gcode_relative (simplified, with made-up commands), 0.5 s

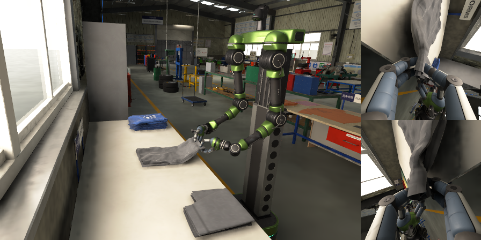R 435 -66 97, 63 64 -44, -36 -26 -90, 1, tips 0 -9 142, 12 9 144, -12 9 145. L 436 50 97, 63 -64 -44, 36 -26 90, 0, tips 0 8 142, 12 -10 145, -12 -9 144. Base. Camera 1069 1465 746, -30 -91 -28, -95 31 3

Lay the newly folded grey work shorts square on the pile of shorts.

T1 G91 G1 X31.1 Y0.2 Z49.5 A0.0 B2.5 C-0.1 S0.0
T2 G91 G1 X31.0 Y-0.1 Z49.5 A-0.1 B2.4 C0.3 S0.0
